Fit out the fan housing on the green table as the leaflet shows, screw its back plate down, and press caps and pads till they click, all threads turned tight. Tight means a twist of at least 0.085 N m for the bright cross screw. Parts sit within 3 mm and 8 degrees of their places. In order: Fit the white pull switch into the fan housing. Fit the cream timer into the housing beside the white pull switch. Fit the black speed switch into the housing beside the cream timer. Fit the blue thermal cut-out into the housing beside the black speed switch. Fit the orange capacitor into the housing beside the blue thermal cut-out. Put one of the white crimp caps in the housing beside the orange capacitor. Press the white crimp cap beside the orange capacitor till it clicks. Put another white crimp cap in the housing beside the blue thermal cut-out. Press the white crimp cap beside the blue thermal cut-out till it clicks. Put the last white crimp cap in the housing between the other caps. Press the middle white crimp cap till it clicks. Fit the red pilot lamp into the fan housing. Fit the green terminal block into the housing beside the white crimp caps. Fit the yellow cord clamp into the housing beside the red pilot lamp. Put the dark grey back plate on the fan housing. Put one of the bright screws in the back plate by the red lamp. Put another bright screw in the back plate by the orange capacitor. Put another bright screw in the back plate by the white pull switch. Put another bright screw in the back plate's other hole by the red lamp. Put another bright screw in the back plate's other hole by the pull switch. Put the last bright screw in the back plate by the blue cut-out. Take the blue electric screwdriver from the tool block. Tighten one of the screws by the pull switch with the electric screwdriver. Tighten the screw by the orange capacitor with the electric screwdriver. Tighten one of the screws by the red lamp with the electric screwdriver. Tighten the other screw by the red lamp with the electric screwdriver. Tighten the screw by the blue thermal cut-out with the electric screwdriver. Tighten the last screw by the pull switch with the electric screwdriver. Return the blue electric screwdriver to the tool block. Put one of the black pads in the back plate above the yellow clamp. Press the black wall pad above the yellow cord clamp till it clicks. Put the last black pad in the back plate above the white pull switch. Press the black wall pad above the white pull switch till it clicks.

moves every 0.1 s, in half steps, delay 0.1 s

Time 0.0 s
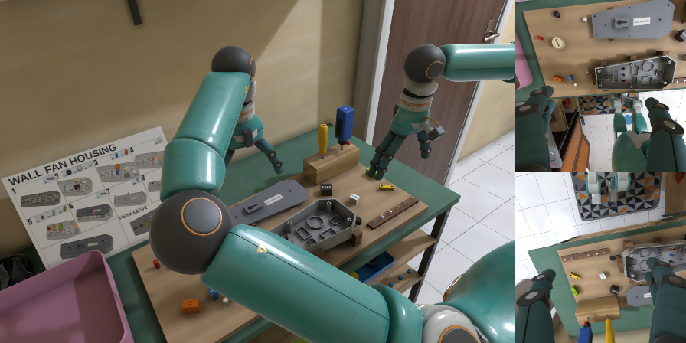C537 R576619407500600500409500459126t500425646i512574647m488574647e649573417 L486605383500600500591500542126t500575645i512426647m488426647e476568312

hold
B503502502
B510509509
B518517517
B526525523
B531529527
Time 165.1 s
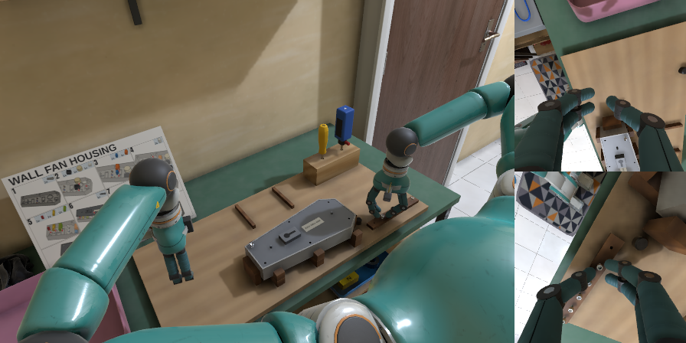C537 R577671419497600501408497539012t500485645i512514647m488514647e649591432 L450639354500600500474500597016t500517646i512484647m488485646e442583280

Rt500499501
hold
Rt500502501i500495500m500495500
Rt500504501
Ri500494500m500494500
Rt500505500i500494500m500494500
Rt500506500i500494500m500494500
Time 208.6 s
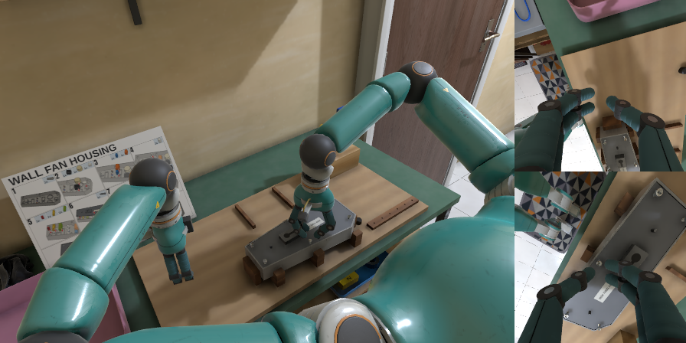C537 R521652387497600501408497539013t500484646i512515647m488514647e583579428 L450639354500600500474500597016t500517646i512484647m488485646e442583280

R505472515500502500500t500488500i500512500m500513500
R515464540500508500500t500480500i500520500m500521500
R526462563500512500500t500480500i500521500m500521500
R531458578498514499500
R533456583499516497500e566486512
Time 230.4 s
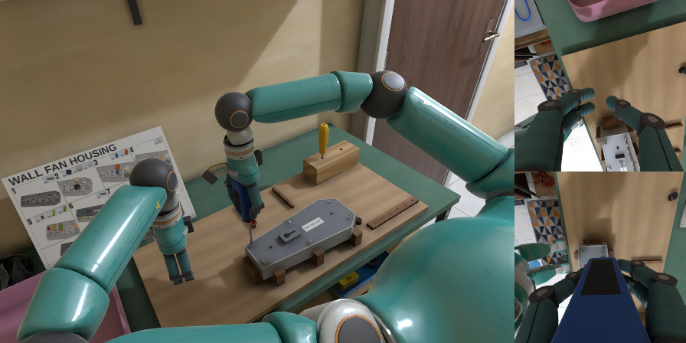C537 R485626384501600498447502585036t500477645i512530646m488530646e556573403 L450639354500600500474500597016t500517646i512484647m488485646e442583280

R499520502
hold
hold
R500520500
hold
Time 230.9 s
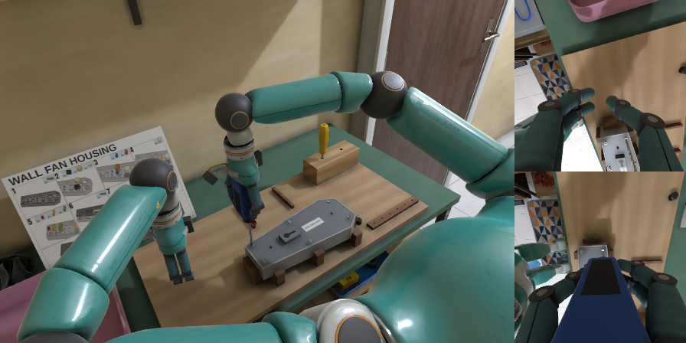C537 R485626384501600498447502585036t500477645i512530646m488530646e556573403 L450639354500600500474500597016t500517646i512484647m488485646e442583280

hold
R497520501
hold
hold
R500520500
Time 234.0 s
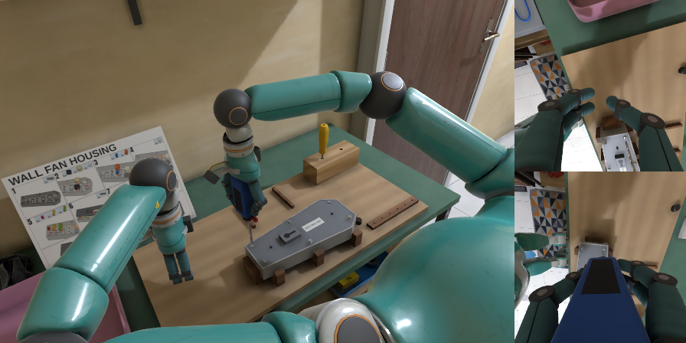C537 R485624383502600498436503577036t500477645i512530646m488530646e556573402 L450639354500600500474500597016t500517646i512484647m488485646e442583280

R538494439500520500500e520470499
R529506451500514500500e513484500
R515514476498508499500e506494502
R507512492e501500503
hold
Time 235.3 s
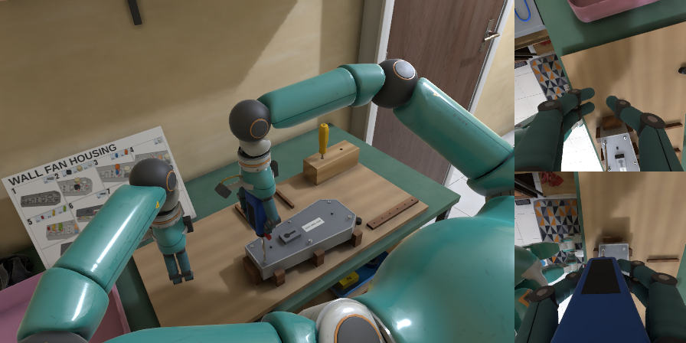C537 R493625371502600497447503585036t500477645i512530646m488530646e560567402 L450639354500600500474500597016t500517646i512484647m488485646e442583280

R500512500
R500516500
hold
R500518500
hold
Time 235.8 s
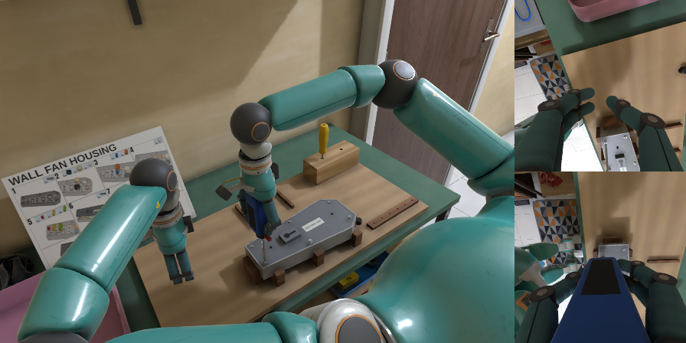C537 R493626371501600498447503585036t500477645i512530646m488530646e560568403 L450639354499600500474500597016t500517646i512484647m488485646e442583280

R499518502
hold
R500520500
hold
Rt500529487i500480495m500479495
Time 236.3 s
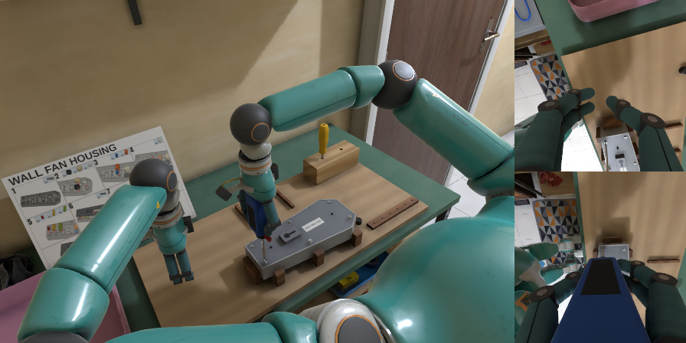C537 R493626371501600498447503585036t500477645i512530646m488530646e560568403 L450639354500600500474500597016t500517646i512484647m488485646e442583280

R499520502
hold
hold
R500520500
hold
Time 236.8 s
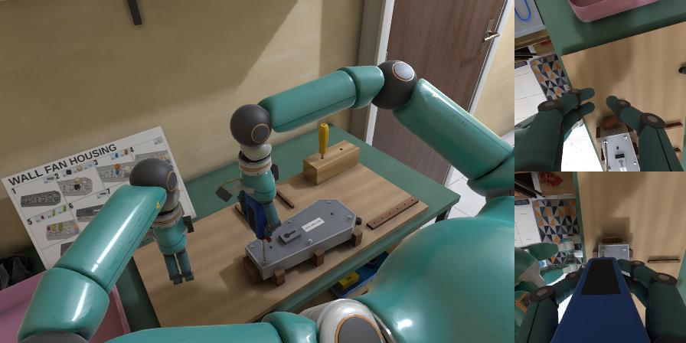C537 R493627371501600498447503585036t500477645i512530646m488530646e560568403 L450639354500600500474500597016t500517646i512484647m488485646e442583280

R500520500
hold
hold
hold
R499518502
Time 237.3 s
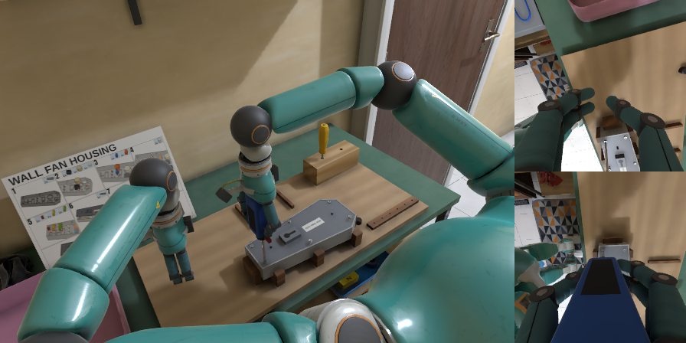C537 R493627371501600498447503585036t500477645i512530646m488530646e560568403 L450639354500600500474500597016t500517646i512484647m488485646e442583280

hold
hold
R500516500
hold
hold
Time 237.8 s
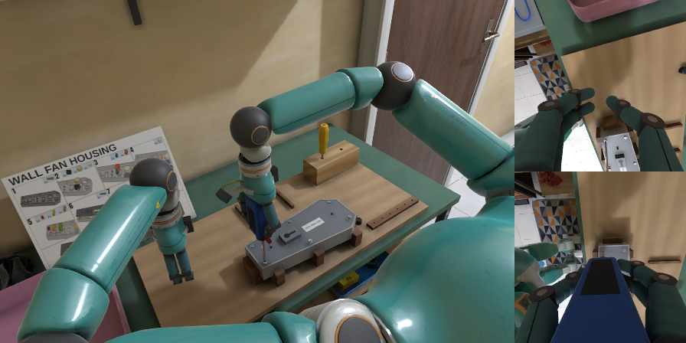C537 R492627371501600498447503585036t500477645i512530646m488530646e560569403 L450639354500600500474500597016t500517646i512484647m488485646e442583280

hold
hold
hold
hold
R500514500500504500500
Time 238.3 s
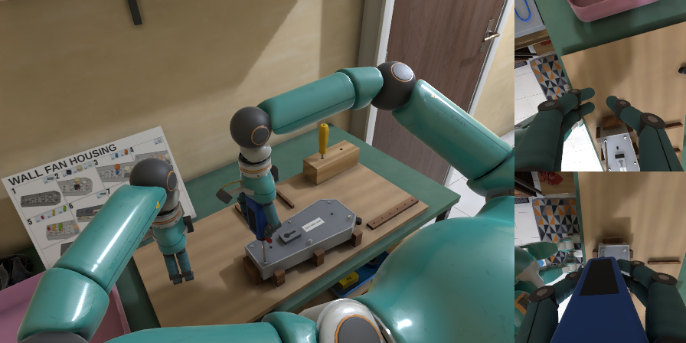C537 R492627371501600498445503584036t500477645i512529645m488530646e559569403 L450639354500600500474500597016t500517646i512484647m488485646e442583280

hold
hold
hold
R499510502500498500500
R499506502500494500500
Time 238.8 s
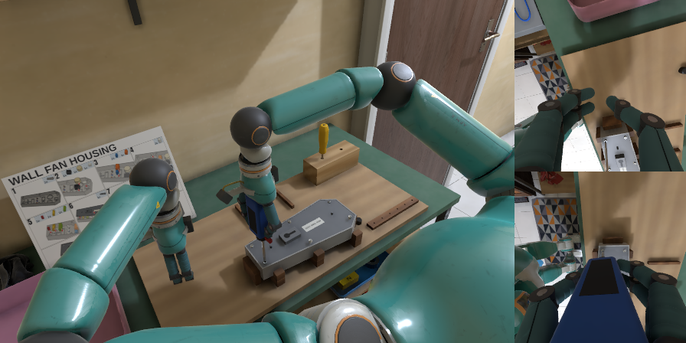C537 R493627371501600498445502583036t500477645i512529645m488530646e560569403 L450639354500600500474500597016t500517646i512484647m488485646e442583280

R500502500498494499500
R500500500498494499500
R500496500500492500500
R500492500500490500500
R500484500500492500500
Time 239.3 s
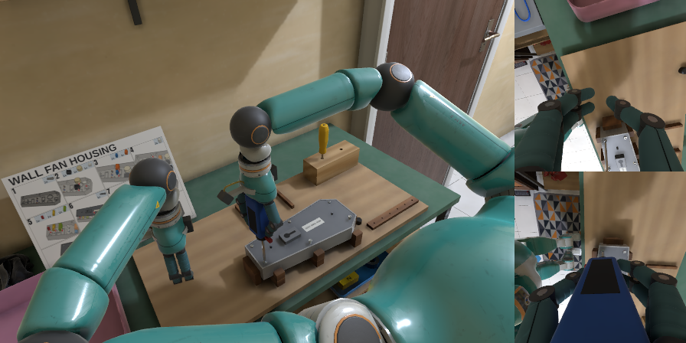C537 R493627371502600498439503579036t500477645i512530646m488530646e559569404 L450639354500600500474500597016t500517646i512484647m488485646e442583280

R502480501
R511478504
R524478511500502500500
R547480524500506500500e543478529
R565484531498510499500e561476542
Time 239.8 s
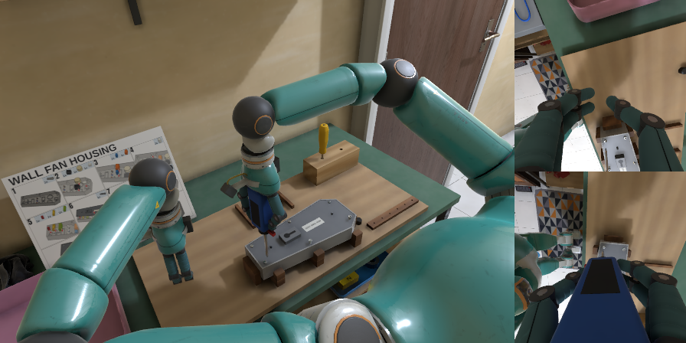C537 R495623372502600498436503577036t500477645i512530646m488530646e562567405 L450639354500600500474500597016t500517646i512484647m488485646e442583280

R576490537498512499500e570482548
R580496538500512500500e574488549
R576502537501510498500e569494543
R565506531499510497500e560496533
R542514520
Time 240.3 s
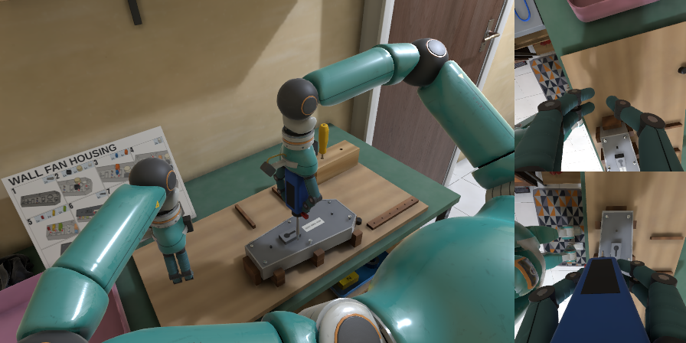C537 R513621381501600498443502582036t500477645i512530646m488530646e581563417 L450639354500600500474500597016t500517646i512484647m488485646e442583280

R518516509500502500500
R506512502
hold
R500498500
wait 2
R500500500
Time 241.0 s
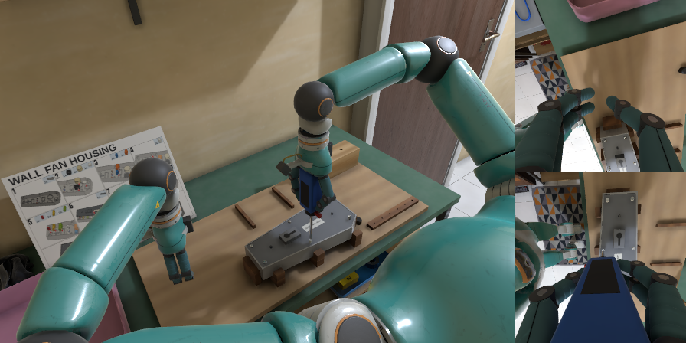C537 R521624385501600497447503585036t500477645i512530646m488530646e586564421 L450639354500600500474500597016t500517646i512484647m488485646e442583280

R500504500
R500508500
R500512500
R500512500
R502514501
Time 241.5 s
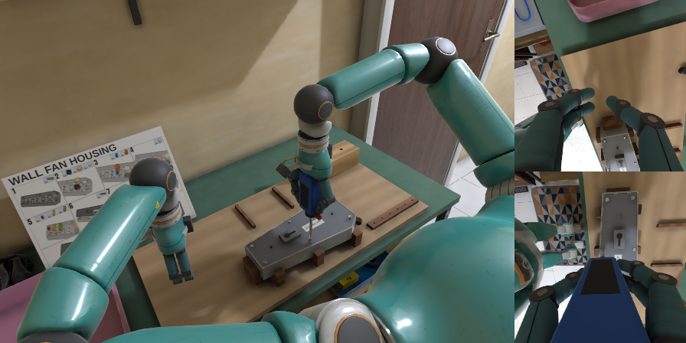C537 R521626385501600497447503585036t500477645i512530646m488530646e586564421 L450639354500600500474500597016t500517646i512484647m488485646e442583280

R500516500
R499518502501500498500
hold
R501518503
hold
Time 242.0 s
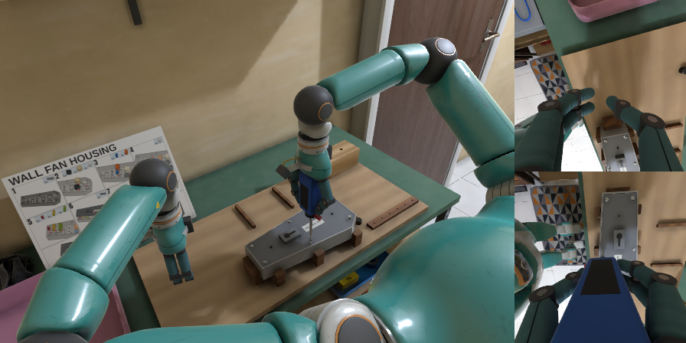C537 R521626385501600498447503585036t500477645i512529646m488530646e586565421 L450639354500600500474500597016t500517646i512484647m488485646e442583280

R501518503
hold
R502520501
hold
hold
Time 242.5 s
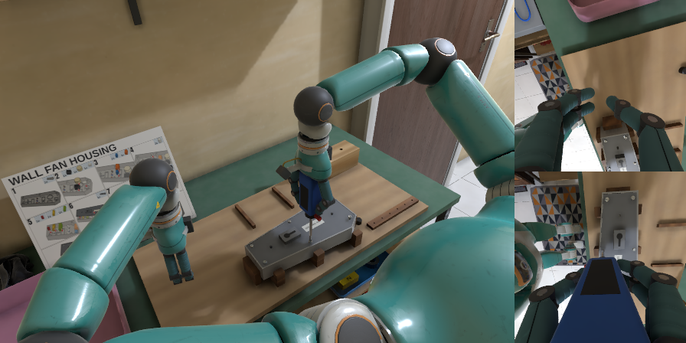C537 R521626385501600498447503585036t500477645i512529646m488530646e586565421 L450639354500600500474500597016t500517646i512484647m488485646e442583280

R501520503
hold
hold
hold
R501518503
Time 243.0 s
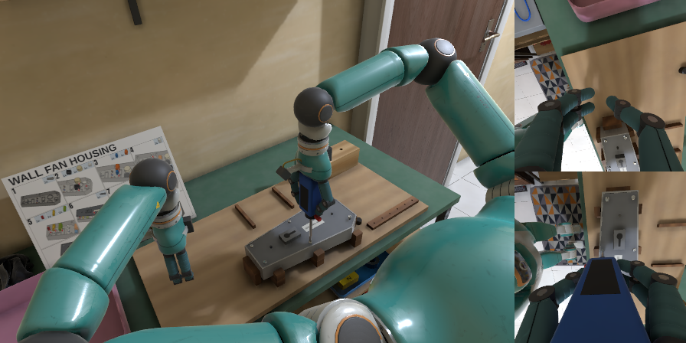C537 R521627385501600498447503585036t500477645i512529646m488530646e586565421 L450639354500600500474500597016t500517646i512484647m488485646e442583280

R502518501
R502518501
hold
hold
R501516503
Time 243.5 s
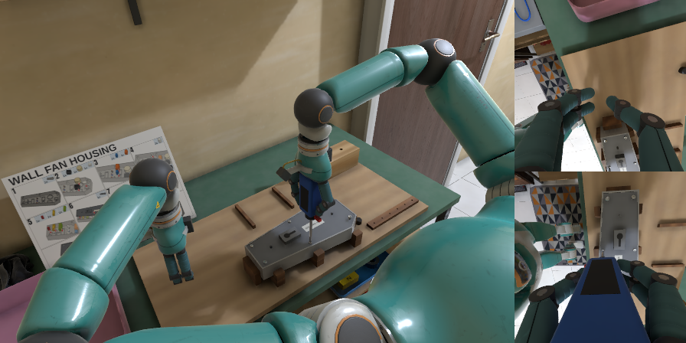C537 R521627385501600498447503585036t500477645i512529646m488530646e586565421 L450639354500600500474500597016t500517646i512484647m488485646e442583280

hold
hold
hold
hold
hold
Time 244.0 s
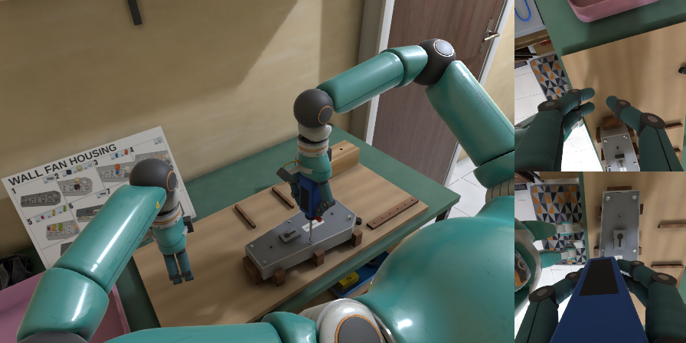C537 R521628385501600498445503584036t500477645i512529645m488530646e585565421 L450639354500600500474500597016t500517646i512484647m488485646e442583280

hold
hold
hold
hold
hold
hold
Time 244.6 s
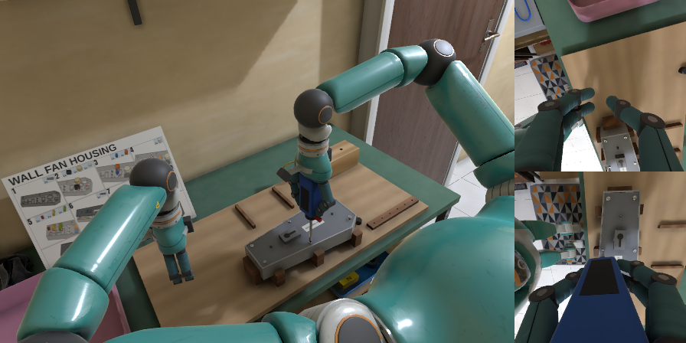C537 R521628385501600498445503584036t500477645i512529645m488530646e585565422 L450639354500600500474500597016t500517646i512484647m488485646e442583280

R501510503500498500500
R501506503500492500500
R501502503501492498500
R501500503501494498500
R500496500500492500500
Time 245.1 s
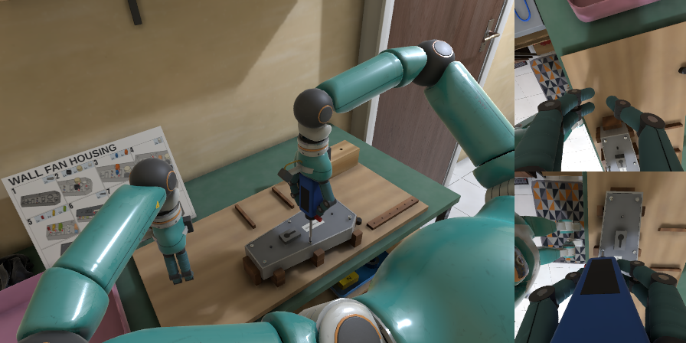C537 R521627385502600498440503580036t500477645i512529646m488530646e585566422 L450639354500600500474500597016t500517646i512484647m488485646e442583280

R502492501500490500500
R502484501500492500500
R502478501
R511476506
R524478515500502500500
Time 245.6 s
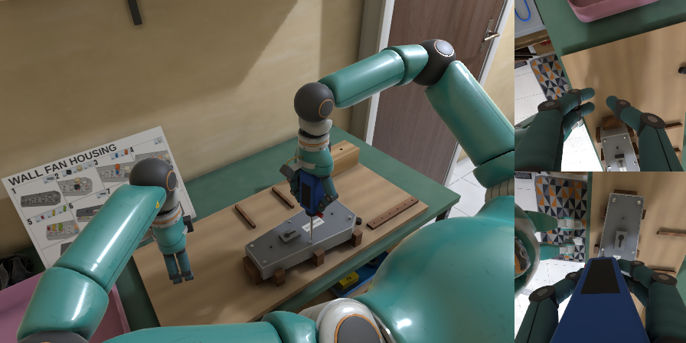C537 R522624385502600497436503577036t500477645i512529646m488530646e586566422 L450639354500600500474500597016t500517646i512484647m488485646e442583280

R544482529500506500500e553490513
R563484543500508500500e574494519
R575488552500510500500e587502524
R577496552501512498500e588508522
R572502548501512498500e583512518
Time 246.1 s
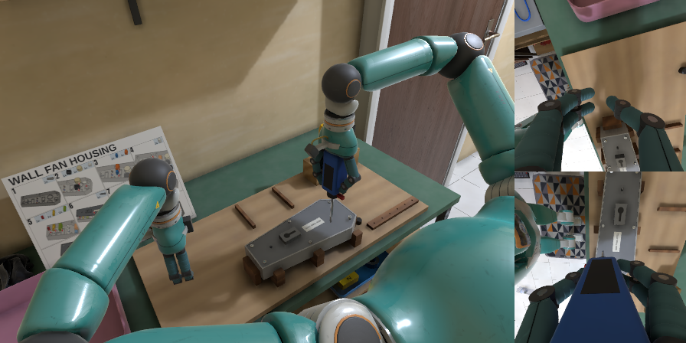C537 R537620396501600497441503581036t500477645i512529646m488530646e602565426 L450639354500600500474500597016t500517646i512484647m488485646e442583280

R564508541500510500500e574516513
R543514529500506500500e550514508
R520518514
R507510505
hold
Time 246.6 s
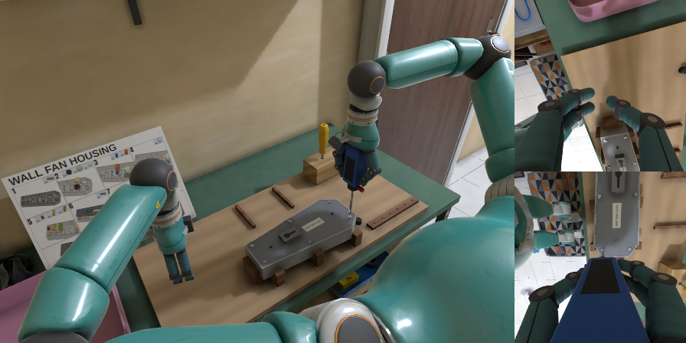C537 R549624404501600497446503584036t500477645i512529646m488530646e618568430 L450639354500600500474500597016t500517646i512484647m488485646e442584280

hold
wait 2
R499504497500502500500
R501508498
R501510498
R501510498
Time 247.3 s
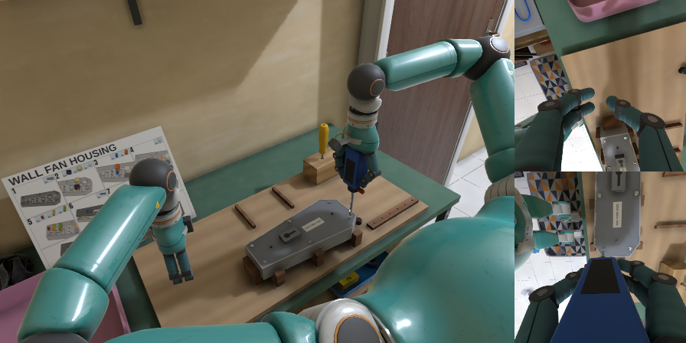C537 R549625403501600497447503585036t500477645i512529646m488530646e619569430 L450639354500600500474500597016t500517646i512484647m488485646e442583280

R500512500
R500516500
R500518500
R501520503
R501520503
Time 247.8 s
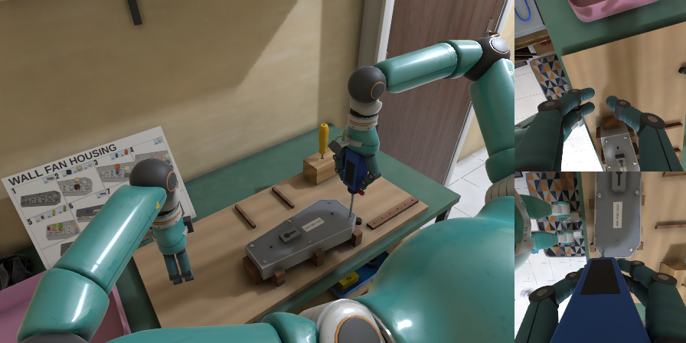C537 R549626403501600498447502585036t500477645i512529646m488530646e618569430 L450639354500600500474500597016t500517646i512484647m488485646e442583280

hold
hold
R502520501
R502520501
hold
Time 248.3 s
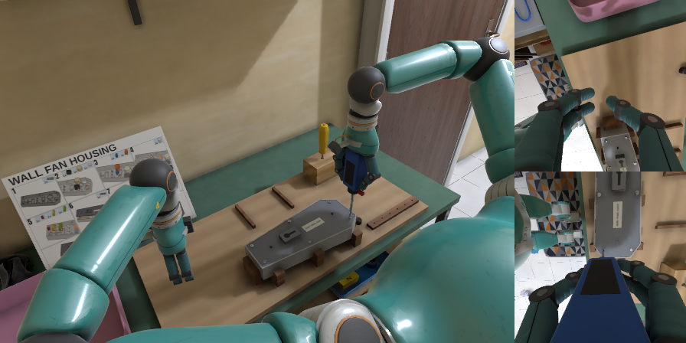C537 R549626403501600498447502585036t500477645i512529646m488530646e618569430 L450639354500600500474500597016t500517646i512484647m488485646e442583280

R501520503
R501520503
R502520501
R502520501
R501520503
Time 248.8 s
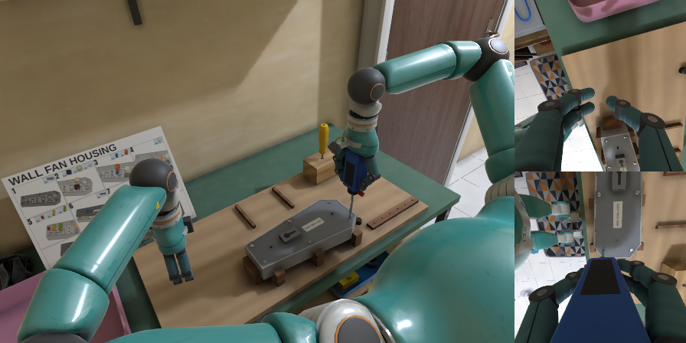C537 R549627403501600498447502585036t500477645i512529646m488530646e618569430 L450639354500600500474500597016t500517646i512484647m488485646e442583280

R501520503
R502520501
R502520501
hold
hold
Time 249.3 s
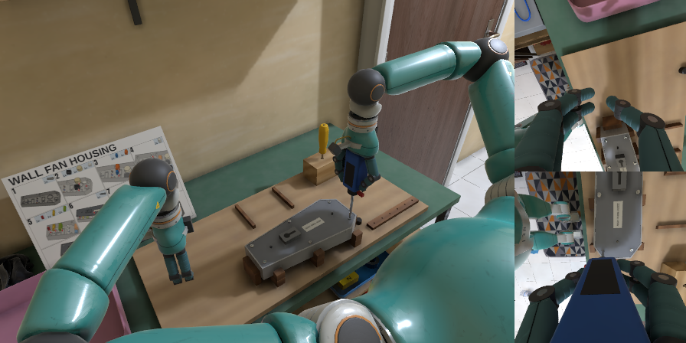C537 R549627403501600498447502585036t500477645i512529646m488530646e618570431 L450639354500600500474500597016t500517646i512484647m488485646e442583280

hold
hold
hold
hold
hold
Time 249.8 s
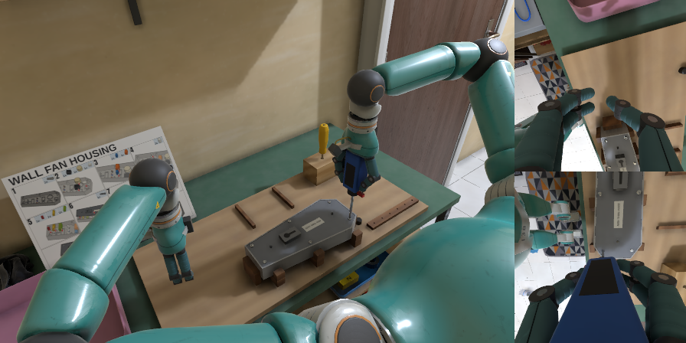C537 R549628403501600498446503584036t500477645i512529645m488530646e618570431 L450639354500600500474500597016t500517646i512484647m488485646e442583280

hold
hold
R501516503
hold
hold
hold
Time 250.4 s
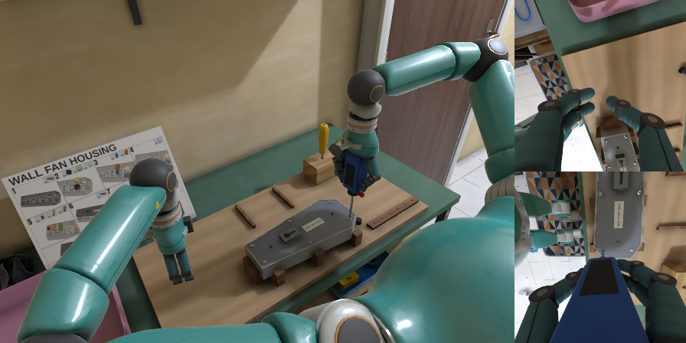C537 R549628403501600498446502584036t500477645i512529645m488530646e618570431 L450639354500600500474500597016t500517646i512484647m488485646e442583280

hold
hold
R502512501498498499500
R502508501498494499500
R501504503500494500500
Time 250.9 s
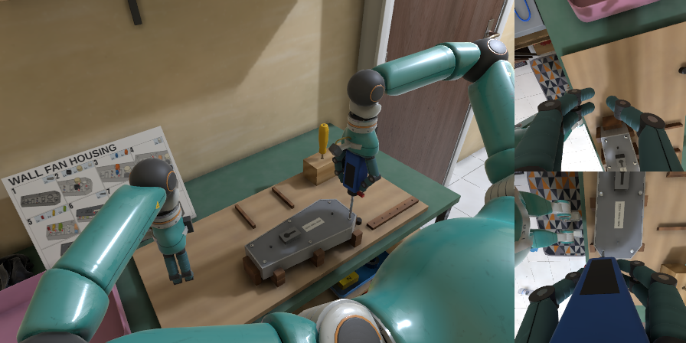C537 R549628403501600497444503583036t500477645i512529646m488530646e618570431 L450639354500600500474500597016t500517646i512484647m488485646e442583280

R500502500500494500500
R500498500500492500500
R500494500500488500500
R500486500500490500500
R501478503
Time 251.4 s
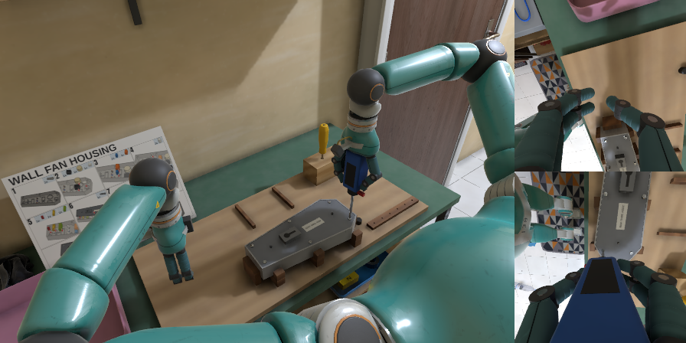C537 R549627403502600497437503578036t500477645i512529646m488530646e618570431 L450639354500600500474500597016t500517646i512484647m488485646e442584280

R503478516
R504482534
R507486560500502500500e523506502
R511488585500504500500e526510504
R513490597500506500500e526514505
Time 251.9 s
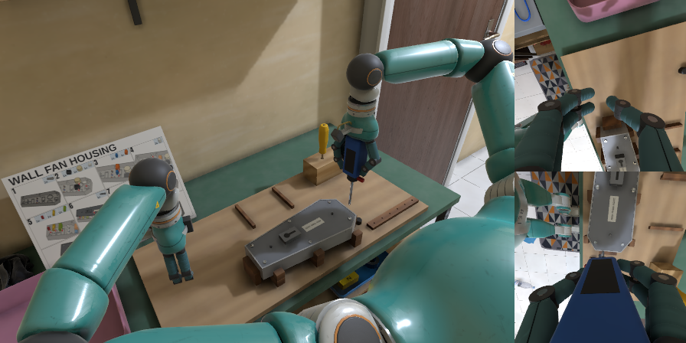C537 R551622413501600497437503578036t500477645i512529646m488530646e621571431 L450639354500600500474500597016t500517646i512484647m488485646e442583280

R514492599e519516505
R513492601500504500500e513514505
R512494599500504500500
R512494599502504501500
R513498601503504499500
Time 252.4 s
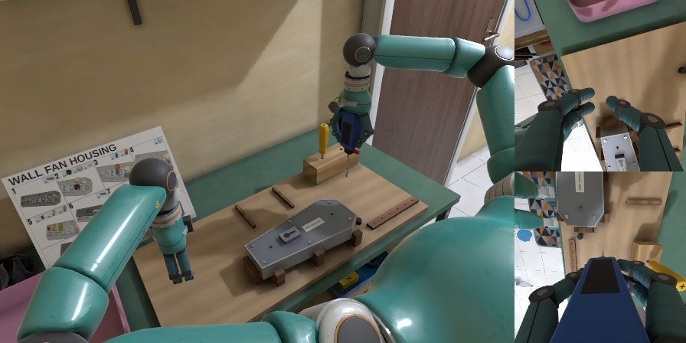C537 R554620441501600496441504580036t500477645i512529646m488530646e626575433 L450639354500600500474500597016t500517646i512484647m488485646e442583280

R512502599503506499500
R512504599502506501500
R511506600502504501500e474506505
R512506599503504499500
R511504592503504499500
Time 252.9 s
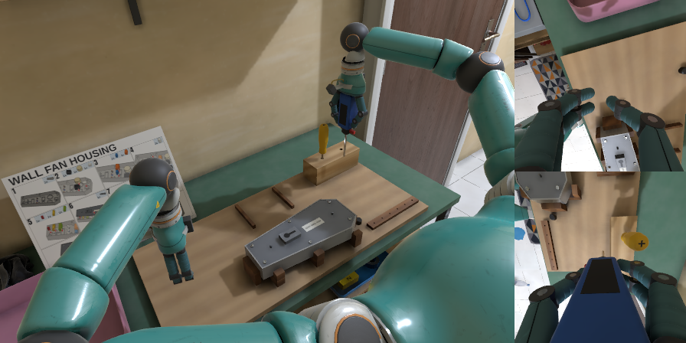C537 R558622466501600496444504583036t500477645i512529646m488530646e622579435 L450639354499600500474500597016t500517646i512484647m488485646e442583280

R508506580502504501500
R506512553
R502518524
R497512507
R497504501
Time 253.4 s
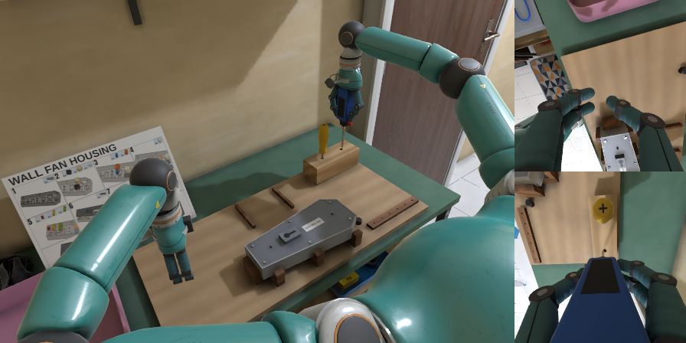C537 R560625484501600496447504585036t500477645i512529646m488530646e614582437 L450639355500600500474500597016t500517646i512484647m488485646e442583280

hold
hold
hold
R499502502
R500510506
R499516504
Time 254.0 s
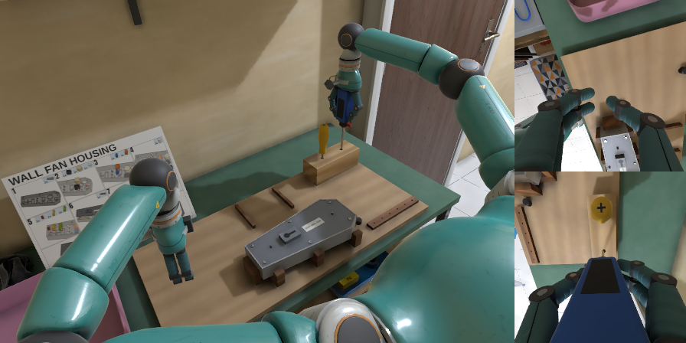C537 R560626484501600497447503584036t500477645i512529646m488530646e614583437 L450639354500600500474500597016t500517646i512484647m488485646e442583280

R499520502
R500530500
R501542498
R500546500
R500546500500502500500
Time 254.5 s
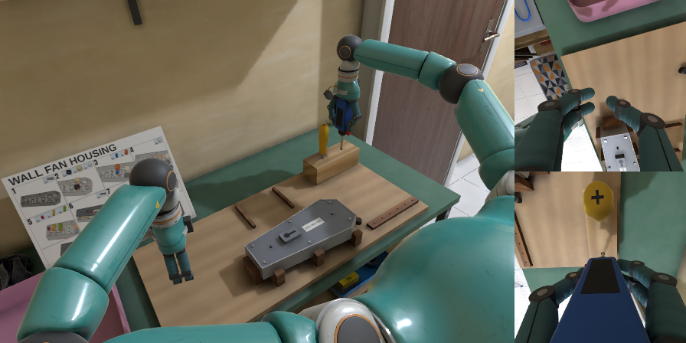C537 R560635485501600497447503584036t500477645i512529646m488530646e615586438 L450639354500600500474500597016t500517646i512484647m488485646e442583280

R500534500e506508502
R501524498e504502501
hold
R500502500
R500498500
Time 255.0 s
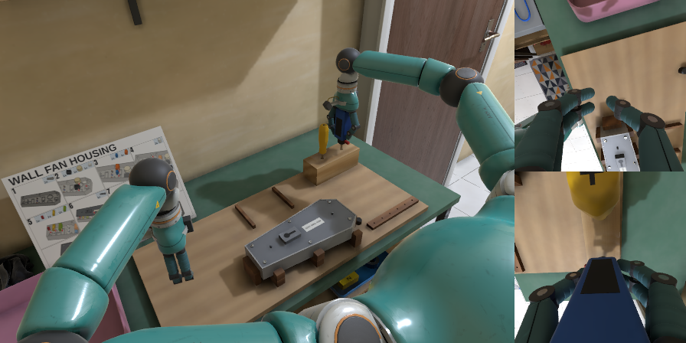C537 R560643485501600497447503585036t500477645i512529646m488530646e617589439 L450639354500600500474500597016t500517646i512484647m488485646e442583280

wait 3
R500500500t500515495i500490498m500489498
Rt500501500i500499500m500499500
Rt500499500i500501500m500501500
Rt500498500i500503500m500503500
Rt500497499i500504500m500504500
Rt500489499i500508500m500508500
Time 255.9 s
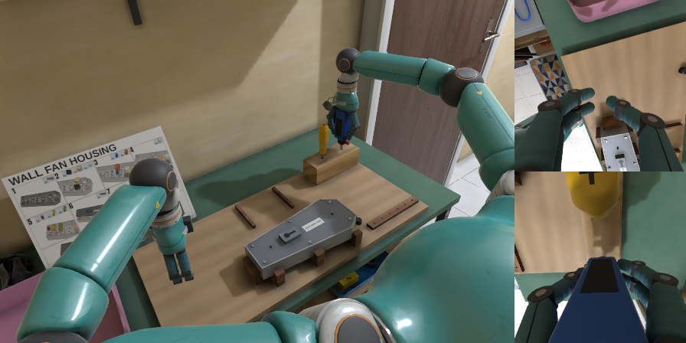C537 R560643485501600497447503585041t500474646i512532646m488532646e617589439 L450639354500600500474500597016t500517646i512484647m488485646e442583280

Rt500483499i500512500m500514500
Rt500486500i500508500m500511500
Rt500493500i500503500
Rm500502500
hold
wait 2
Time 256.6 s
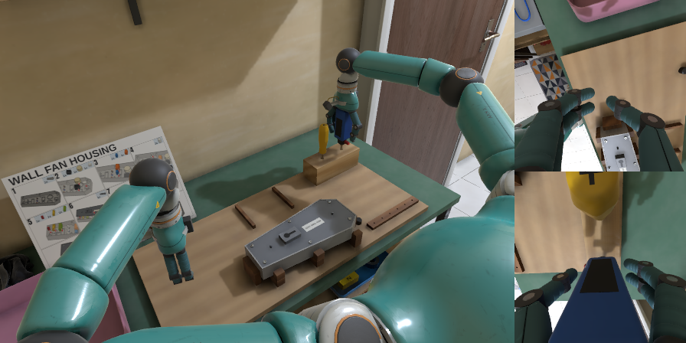C537 R560643485501600497447503585068t500458645i512541646m488545646e617589439 L450639354500600500474500597016t500517646i512484647m488485646e442583280

hold
R500490500
R500474500
R500450500m500499500
R500426500m500497500
